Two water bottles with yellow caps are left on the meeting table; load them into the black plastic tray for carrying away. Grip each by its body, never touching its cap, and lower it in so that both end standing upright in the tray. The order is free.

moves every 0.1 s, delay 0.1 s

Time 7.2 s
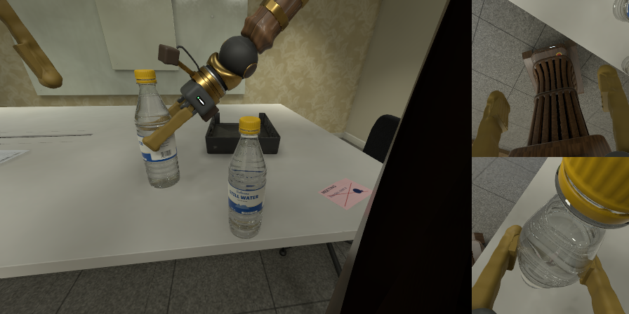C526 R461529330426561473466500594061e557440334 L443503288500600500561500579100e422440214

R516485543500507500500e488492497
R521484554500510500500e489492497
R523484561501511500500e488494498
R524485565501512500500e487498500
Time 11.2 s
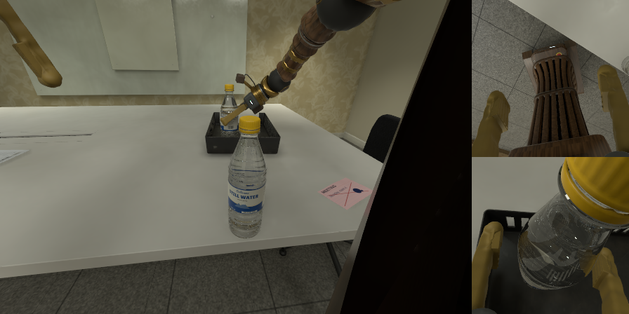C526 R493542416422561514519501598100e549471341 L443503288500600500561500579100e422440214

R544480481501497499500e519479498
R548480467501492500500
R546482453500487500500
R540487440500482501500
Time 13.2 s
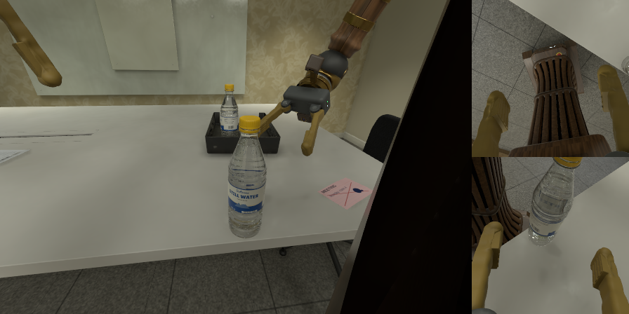C526 R520531330442558442429499570100e574433326 L443503288500600500561500579100e422440215

R502499498
hold
hold
hold
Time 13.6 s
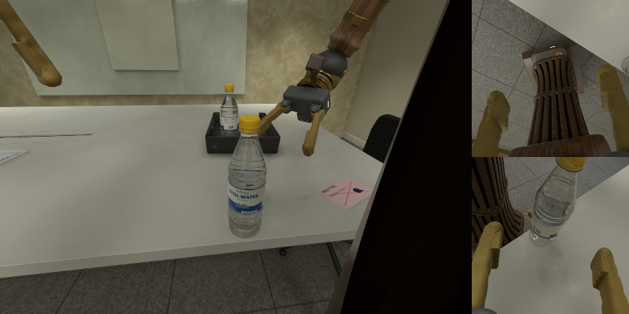C526 R520530329443558442428499570100e574433326 L443503288500600500561500579100e422440214

hold
hold
hold
R498503494
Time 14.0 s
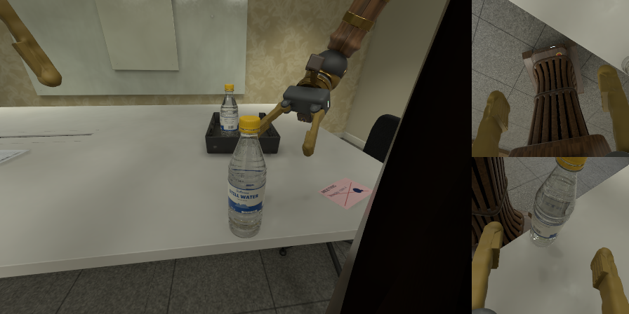C526 R520530329443558442428499570100e574433326 L443503288500600500561500579100e422440214

R491508487
R480516476
R471522466
R467525462
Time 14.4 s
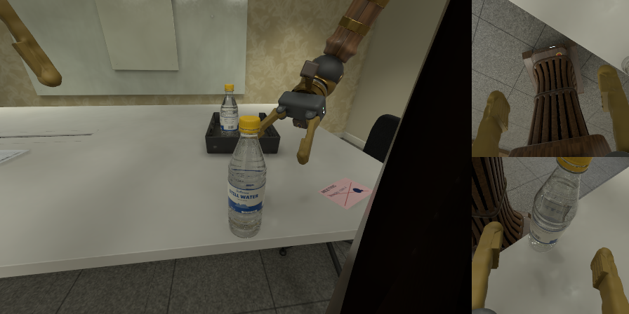C526 R517533326443558442428500570100e574434327 L443503288500600500561500579100e422440214

R467525462e482528519
R474520469
R481514477
R490508486
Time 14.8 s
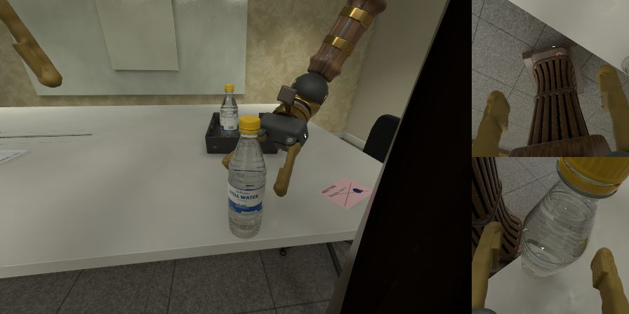C526 R506541315443558441428500569100e572441331 L443503288500600500561500579100e422440214

hold
hold
R502499499500500500460
R502498500500500500460
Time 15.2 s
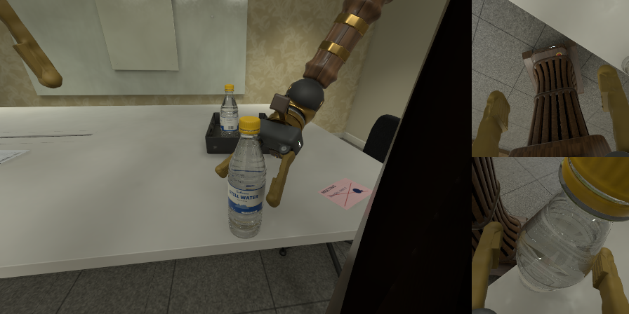C526 R503544311443558442428500570100e571444333 L443503288500600500561500579100e422440214

R503498500500500499462
hold
hold
hold
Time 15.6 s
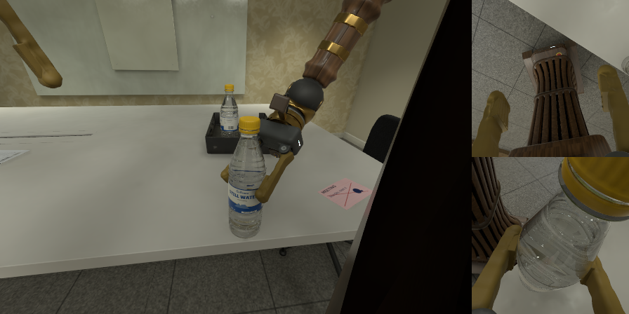C526 R503544312443558441428500569062e571444333 L443503288500600500561500579100e422440214

hold
R502498499500500500494
hold
hold
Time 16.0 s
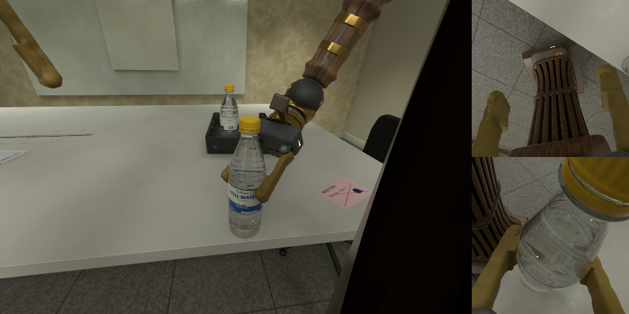C526 R503544312443558441428500569061e571444333 L443503288500600500561500579100e422440215

hold
hold
hold
hold
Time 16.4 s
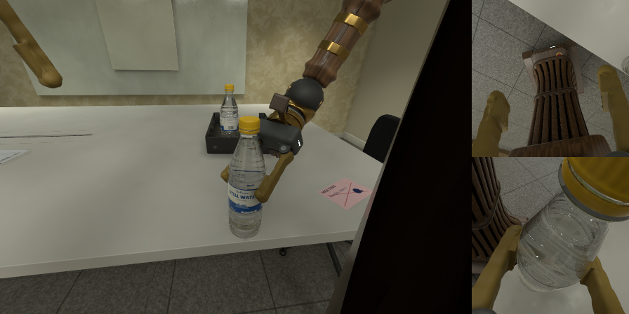C526 R503544312444558441428500569061e571444333 L443503288500600500561500579100e422440214

hold
R502491499
R502484499
R502472499
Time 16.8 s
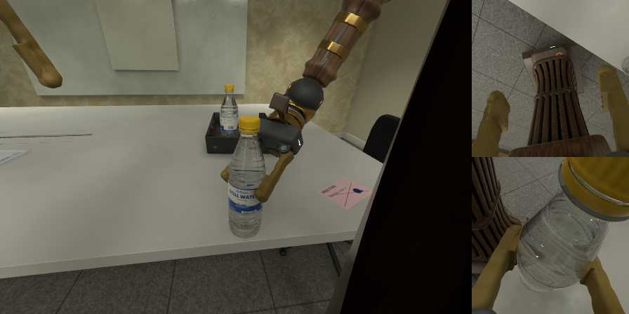C526 R503543312443558441428500570061e571444333 L443503288500600500561500579100e422440214

R503464499
R503462499
R503468500
R502479499
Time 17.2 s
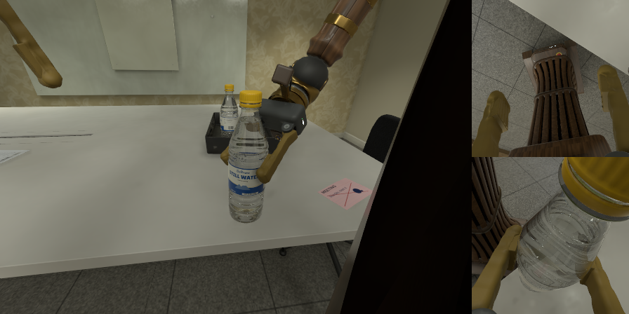C526 R503533312443558442428500570061e571435329 L443503288500600500561500579100e422440214

hold
hold
hold
hold
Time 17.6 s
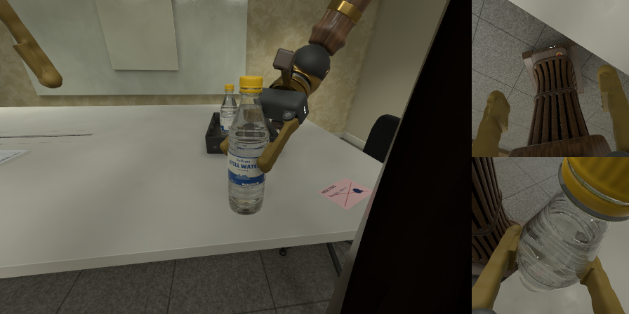C526 R503530312443558441428500569061e572431326 L443503288500600500561500579100e422440214

R503497507501502500500
R504496516501505500500
R505494533500510500500e494505504
R506493548500514500500e495506505
